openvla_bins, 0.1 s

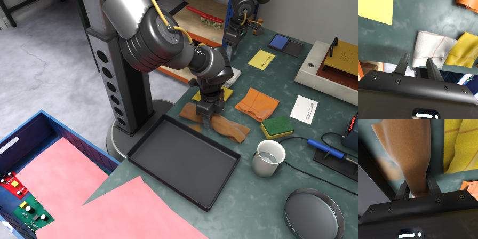R 113 5 916, 9 66 75, 57 -65 50, 41. L 215 -268 1048, -5 65 76, -57 60 -56, 45. Base. Camera 741, 0 -61 -79

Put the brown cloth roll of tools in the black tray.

128 128 128 128 128 128 87 128 128 128 128 128 128 104 128 128 128
